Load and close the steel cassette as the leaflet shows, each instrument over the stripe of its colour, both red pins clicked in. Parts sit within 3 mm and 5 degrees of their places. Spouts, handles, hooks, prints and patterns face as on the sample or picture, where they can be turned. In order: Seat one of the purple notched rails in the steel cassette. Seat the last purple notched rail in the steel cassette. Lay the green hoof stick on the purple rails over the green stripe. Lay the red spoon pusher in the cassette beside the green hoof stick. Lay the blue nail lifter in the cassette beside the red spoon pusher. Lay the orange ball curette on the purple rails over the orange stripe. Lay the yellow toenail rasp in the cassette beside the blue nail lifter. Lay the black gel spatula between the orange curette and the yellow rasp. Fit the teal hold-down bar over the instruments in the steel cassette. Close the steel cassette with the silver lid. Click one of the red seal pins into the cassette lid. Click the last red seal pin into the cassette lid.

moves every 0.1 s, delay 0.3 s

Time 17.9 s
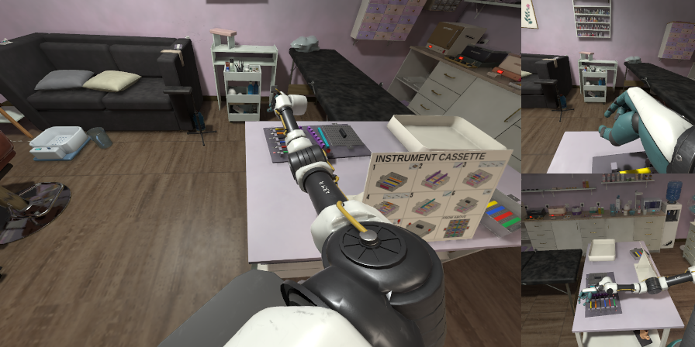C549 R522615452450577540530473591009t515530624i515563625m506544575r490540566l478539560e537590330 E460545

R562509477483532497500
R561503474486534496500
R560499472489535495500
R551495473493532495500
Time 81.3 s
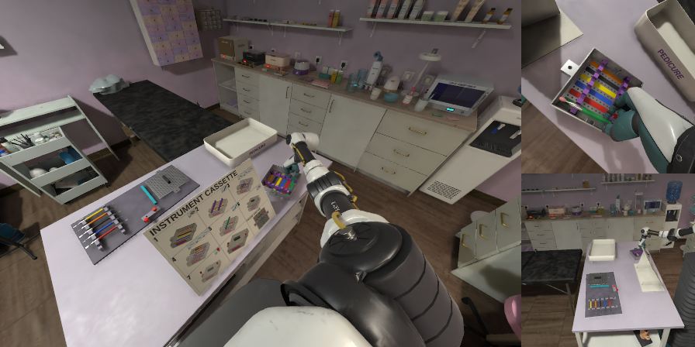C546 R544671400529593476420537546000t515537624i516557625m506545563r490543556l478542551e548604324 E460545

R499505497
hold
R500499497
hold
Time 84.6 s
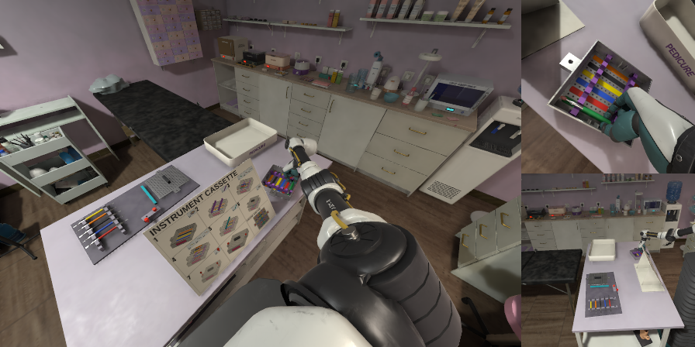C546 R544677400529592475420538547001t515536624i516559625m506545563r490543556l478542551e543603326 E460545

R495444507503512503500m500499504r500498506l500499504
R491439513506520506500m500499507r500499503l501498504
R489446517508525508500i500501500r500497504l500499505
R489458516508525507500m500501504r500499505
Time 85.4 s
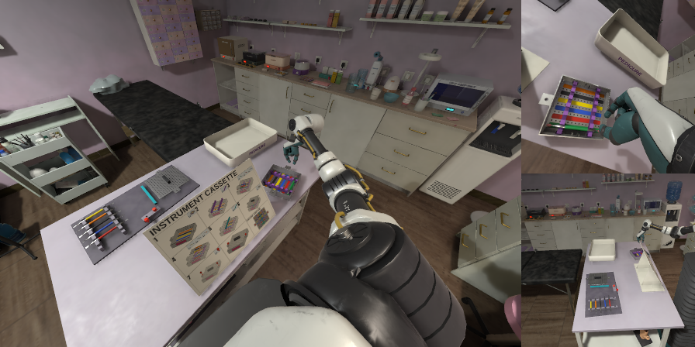C545 R539645408512597479438524574006t515532624i516562625m506544571r490540563l478539557e559600323 E460545

hold
hold
hold
R500498499
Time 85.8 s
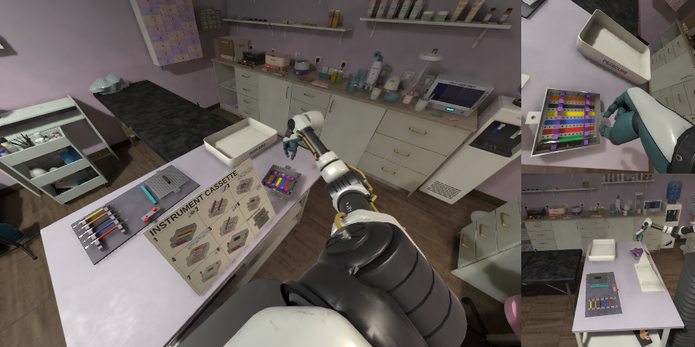C545 R537642410507598482447519583006t515531624i516562625m506544574r490540566l479539559e561600321 E460545

R500499499
hold
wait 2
B500503504
B499510515
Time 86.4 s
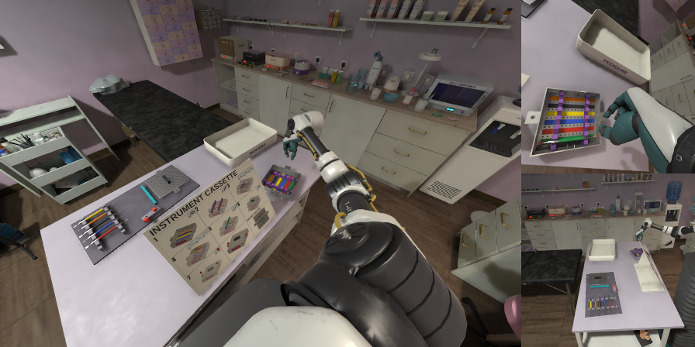C545 R537642411507598482447519583006t515531624i516562625m506544574r490540566l479539559e560600322 E460545

R498497498 B498519532
B497528547
B496536559
B496541566
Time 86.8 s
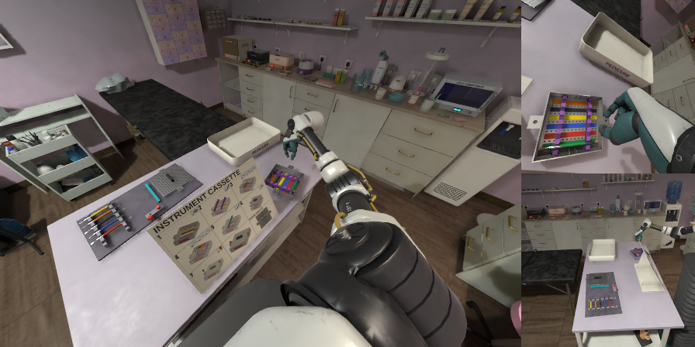C546 R536642410507598482447519583006t515531624i516562625m506544574r490540566l479539559e560600320 E460545

B495542568
R502499499 B495540566
B496535559
B497529548
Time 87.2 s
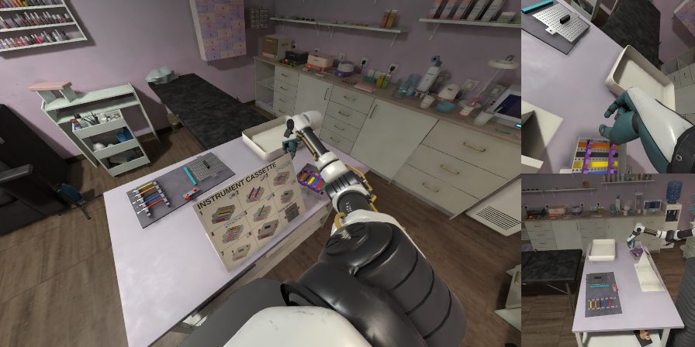C546 R536642410508598482447519583006t515531624i516562625m506544574r490540566l479539559e560601321 E460545

B498520534
B499509516
B501505510
B503510518
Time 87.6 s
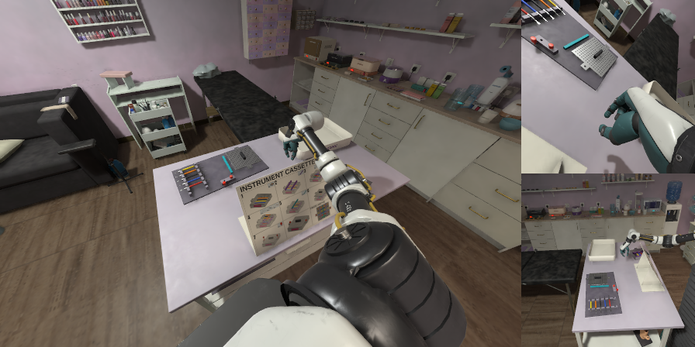C545 R538642411508598482447519583006t515531624i516562625m506544574r490540566l479539559e563600322 E460545

B506520534
B509530549
B511538560
B512542567
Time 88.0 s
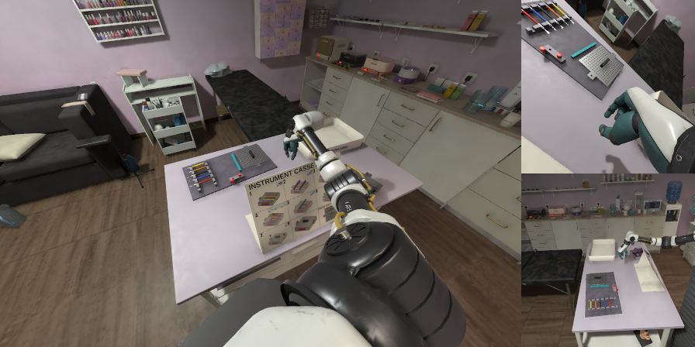C546 R536643411507598482447519583006t515531624i516562625m506544574r490540566l479539559e559600321 E460545

B512542568
B511539564
B509535558
B507527546
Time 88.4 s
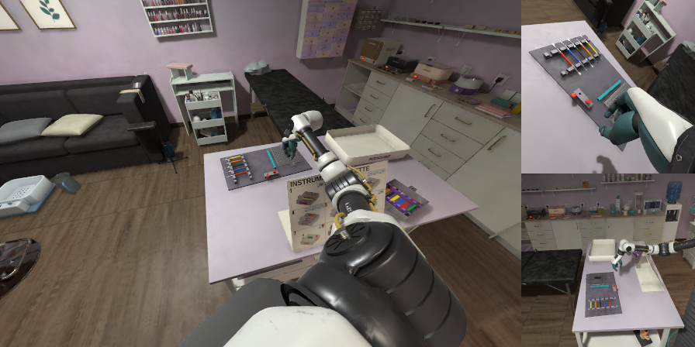C546 R536642410508598482447519583006t515531624i516562625m506544574r490540566l479539559e566601320 E460545

B505518532
B503508515
hold
hold
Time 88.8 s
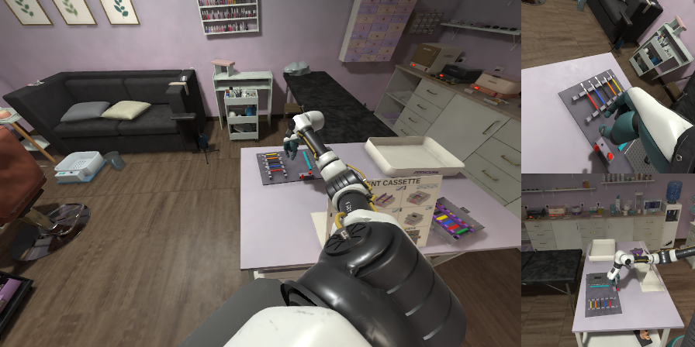C545 R538642411508598482447519583006t515531624i516562625m506544574r490540566l479539559e564600322 E460545

hold
hold
R496496497500500500500
hold
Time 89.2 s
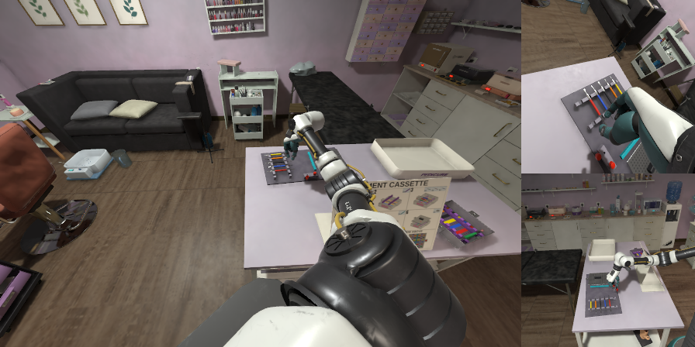C546 R538642411507598482447519583006t515531624i516562625m506544574r490540566l479539559e559600322 E460545

hold
hold
R499502500501502500500
R497506503502505501500
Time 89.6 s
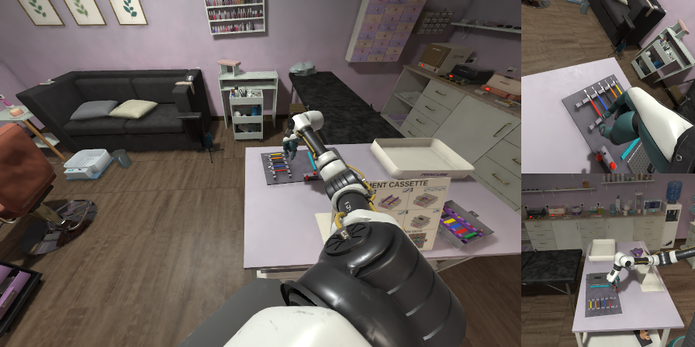C545 R537642411507598482447519583006t515531624i516562625m506544574r490540566l479539559e560600322 E460545

R493513506504511502500
R490521510506515502500
R488531513509520501500
R487537516510522501500
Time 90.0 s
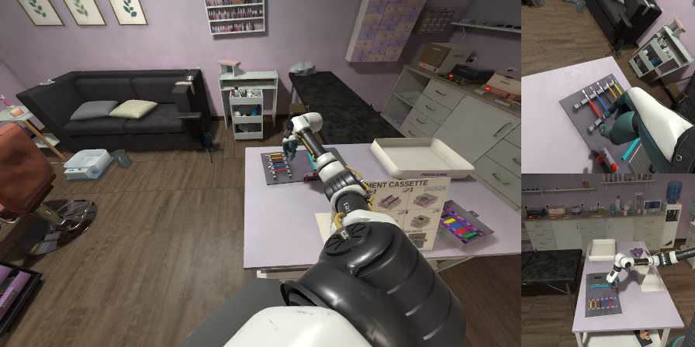C545 R536644412505598483451517586006t515531624i516562625m506544574r490540566l479539559e559601322 E460545

R488536514509520501500
R489531511507516500500
R493521507505511500500
R496513503503506500500
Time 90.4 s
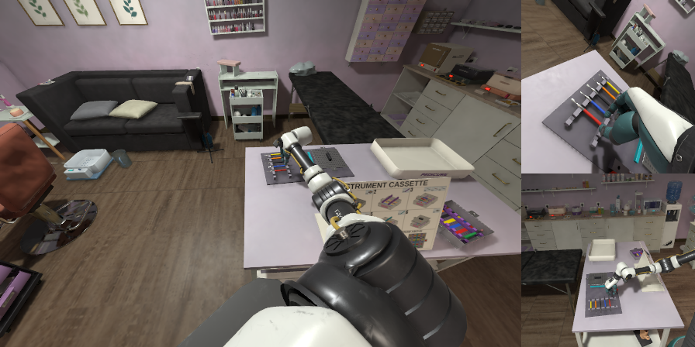C545 R532656418501600492473508596006t515531624i516562625m506544574r490540566l479539559e552609319 E460545

R499505501502503499500
hold
hold
hold
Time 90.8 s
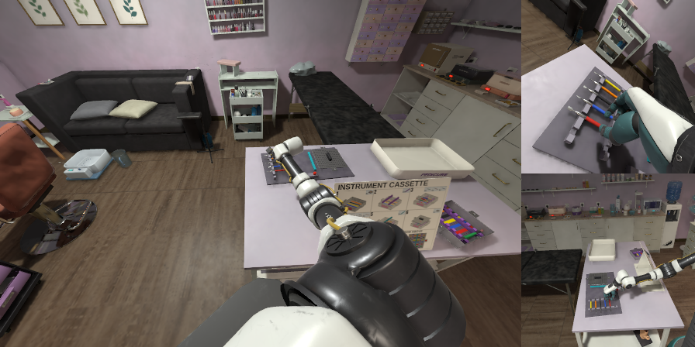C546 R529666422499600499490501599006t515531624i516562625m506544574r490540566l479539559e543613318 E460545

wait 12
R499497498
hold
hold
hold
R500503499
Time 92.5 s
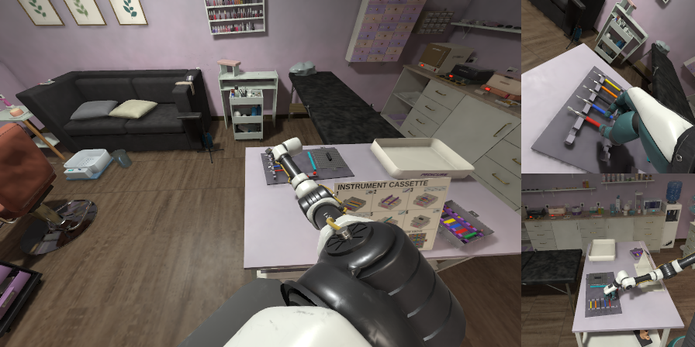C545 R529667422500600500491500600006t515531624i516562625m506544574r490540566l479539559e542613318 E460545

R501509499
R500515498
R500516498t500504500i500497500
R500513498
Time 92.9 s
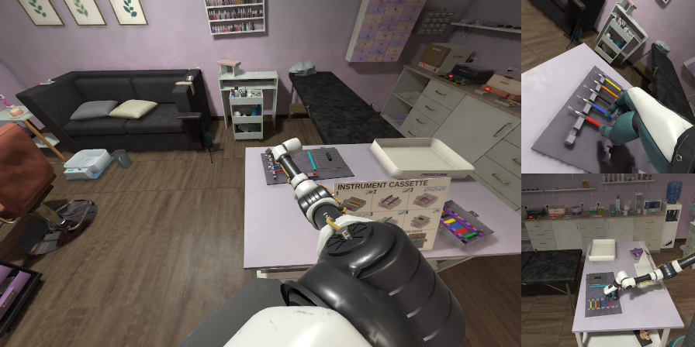C545 R529668422500600500491500600006t515531624i516562625m506544574r490540566l479539559e542613318 E460545

R500508498t500504500
R500503498t499504500i500497500
hold
Rt500499500i500497500
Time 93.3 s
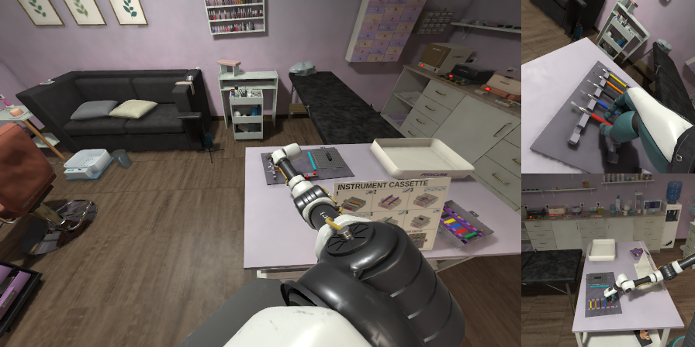C545 R529675422500600500491500600002t515535624i516559625m506544574r490540566l479539559e539613319 E460545

Rt500501500i500499500
R500498499t501505499i501497499m500500499r500500499
Rt501509498i501495498m500500497r500500497l500500498
Rl501500497
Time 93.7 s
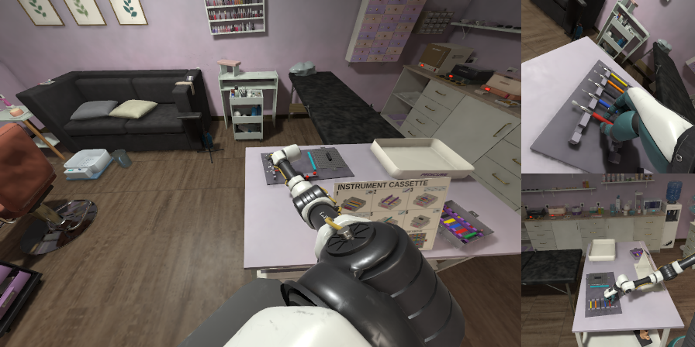C545 R529675422500600500491500600000t515535624i516557625m506544574r490540566l479539559e538613319 E460545

R499494498i500495498m500500497r500500497
R499488499m500500497r500500497l501500497
R501475498m500500497r500500497
R502461497500499501500m500500497r500500497l500500498
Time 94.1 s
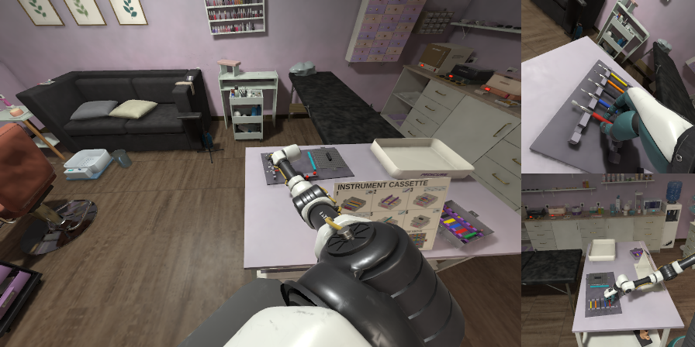C545 R529675422500600500491500600000t515537625i516557625m506544572r490540563l479539557e538613319 E460545

R505448494500496501500t500507498m500500497r500501497l500501498
R509437492500493500500
R513436490500491500500m500500497
R514440490500490500500r499501499l500501499
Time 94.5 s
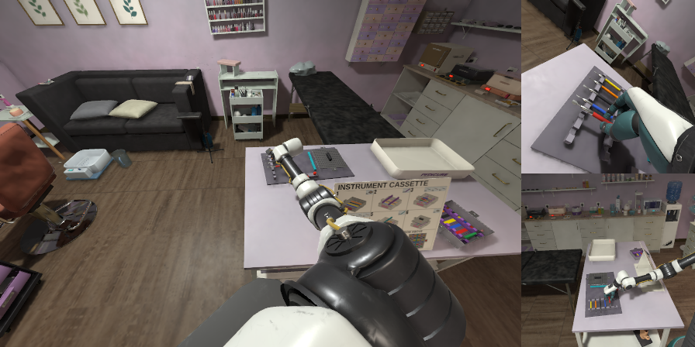C546 R530664422500600500490500599000t515537624i516557625m507544568r491540560l479539554e543613318 E460545

R512453490500490500500
R510469491499492500500
R507484494499495500500
hold
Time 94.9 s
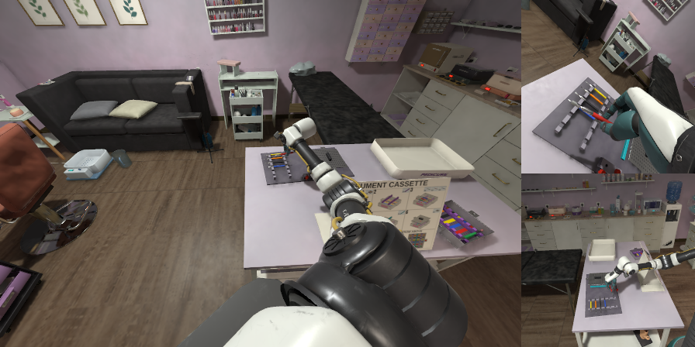C545 R535640419500600501477499597000t515537624i516557625m507544565r490541558l479540553e559607318 E460545

R499498498500499501500
R499498499
hold
hold
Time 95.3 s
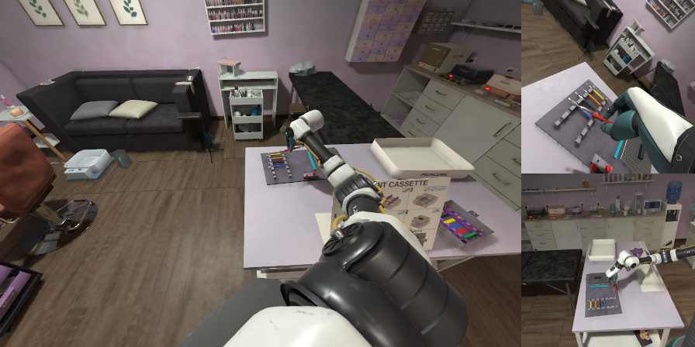C545 R537635417500600500471500596000t515537624i516557625m507544565r490541558l479541553e567601318 E460545

B499497496
B498492488
B496487479
B494482471
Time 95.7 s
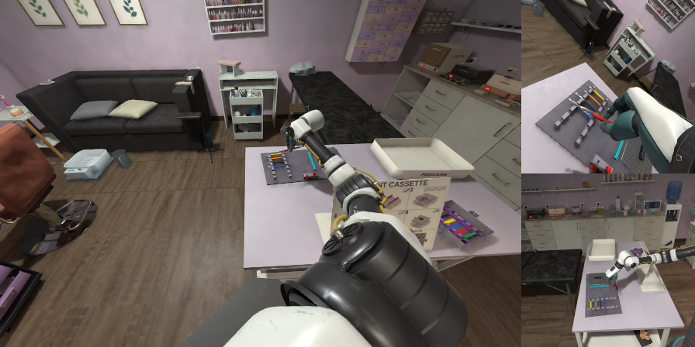C545 R537635417500600500471500596000t515537624i516557625m507544565r490541558l479541553e567601318 E460545

B491476463
B490472456
B489469450
B488466445
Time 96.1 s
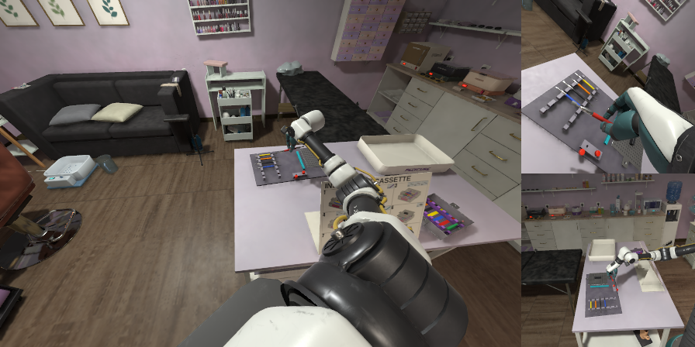C545 R538635417500600500471500596000t515538624i516557625m507544565r490541558l479541553e566601318 E460545

B486463442
B486462439
B485461437
B485461437
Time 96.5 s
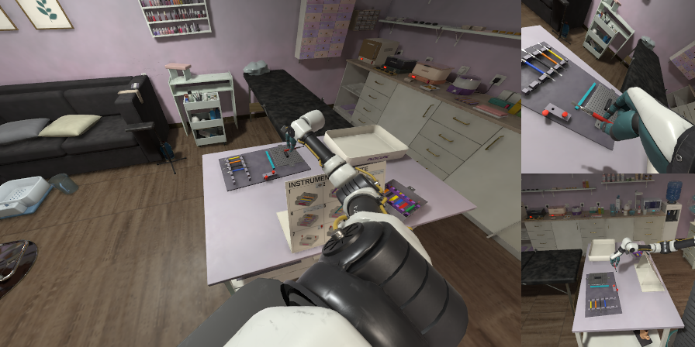C546 R537635417500600500471500596000t515538624i516557625m507544565r490541558l479541553e564601318 E460545

B486462439
B487463441
B488466445
B488468449
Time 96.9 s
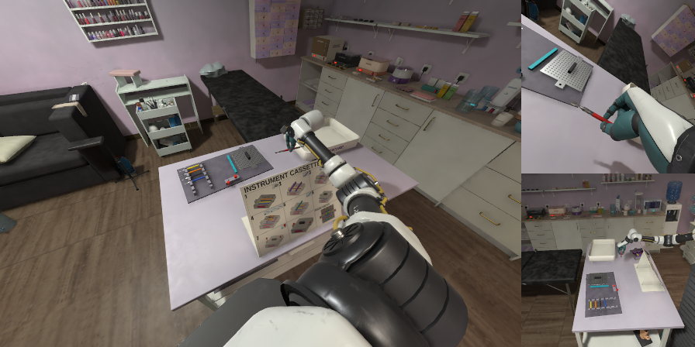C546 R537635417499600500471500596000t515538624i516557625m507544565r490541558l479541553e563601318 E460545

B490472455
B492476463
R499498498500500499500 B494481470
B495487478
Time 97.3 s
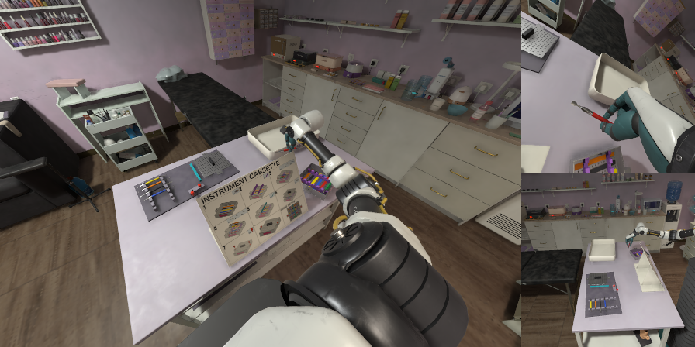C546 R536635417499600500471500596000t515538624i516557625m507544565r490541558l479541553e564601318 E460545

B497492487
hold
hold
hold
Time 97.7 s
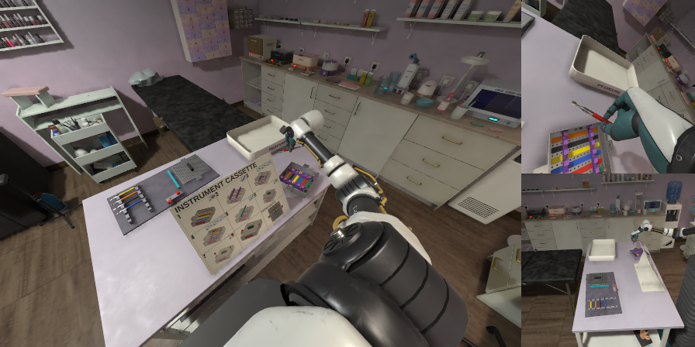C546 R536635417500600500471500596000t515538624i516557625m507544565r490541558l479541553e565601317 E460545

hold
hold
hold
R500498498
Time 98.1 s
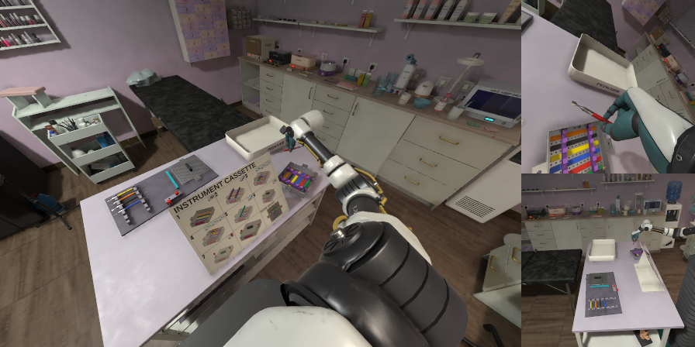C545 R537635417500600500471500596000t515538624i516557625m507544565r490541558l479541553e567601318 E460545

hold
hold
hold
hold
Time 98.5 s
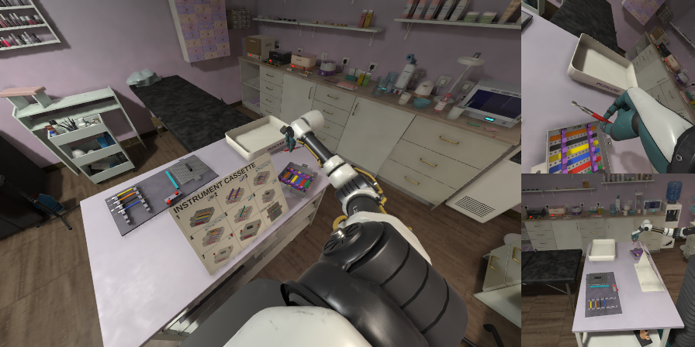C545 R537635417500600500471500596000t515538624i516557625m507544565r490541558l479541553e567601318 E460545

R505501498500497500500
R512506497500493500500
R521515492499486499500
R526526484499479499500
R529538475500473499500
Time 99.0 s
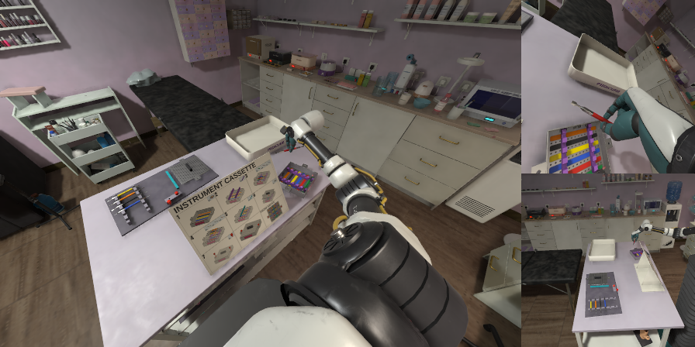C545 R538635417500600500470500595000t515538624i516557625m507544565r490541558l479541553e568600317 E460545

R529546469500471500500
R526547470500474501500
R519542476501479502500t502507498i501495499m500501500r500501499
R512531484501485501500
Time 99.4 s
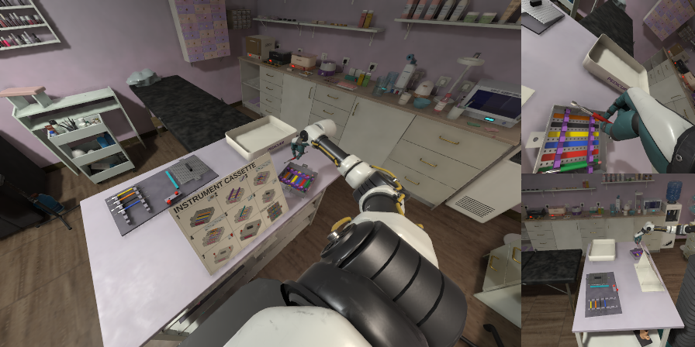C545 R547646411502600499445502583000t515538624i516557625m507544565r490541558l479541553e578594314 E460545

R506519491500491501500
R502507496
R500501497
hold
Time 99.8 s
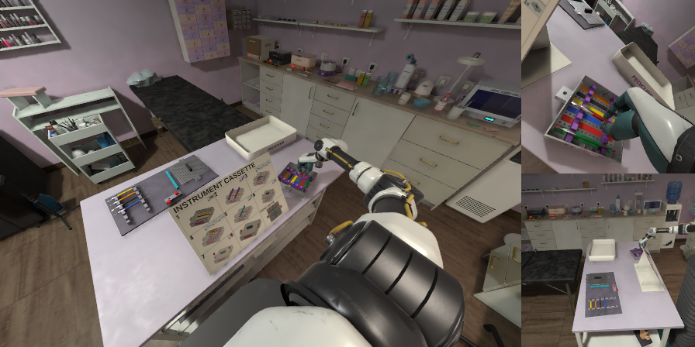C545 R556664402500600501422500563000t516538624i516558625m507545565r490542557l479541552e581594311 E460545

hold
hold
hold
hold
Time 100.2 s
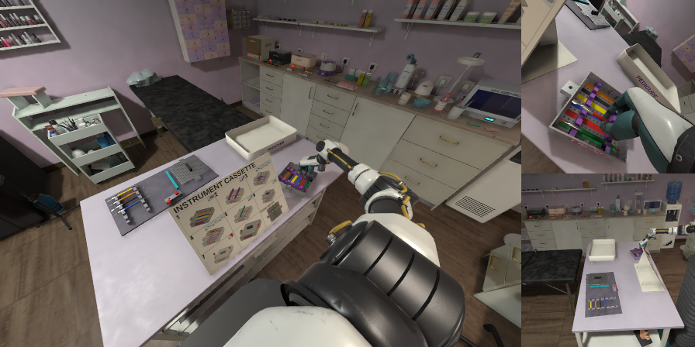C545 R557667401500600500420500560000t516538624i516558625m507545565r490542557l479541552e580596311 E460545

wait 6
R500504498501499499500
R501511498
R501517498501499499500
R500518499t500506498i501493498
R499514499
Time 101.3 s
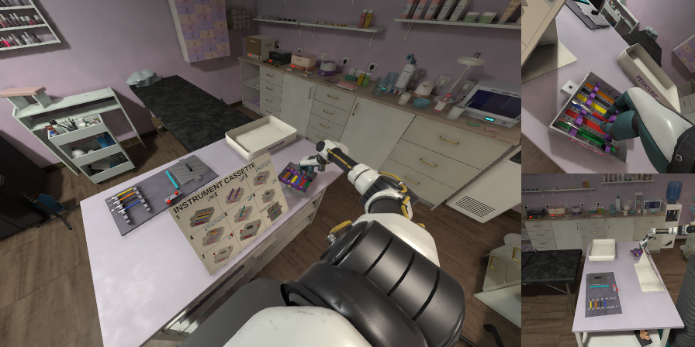C545 R557667401500600500420500560000t516538624i516558625m507545565r490542557l479541552e579596311 E460545

R498509499
R499503498
hold
hold
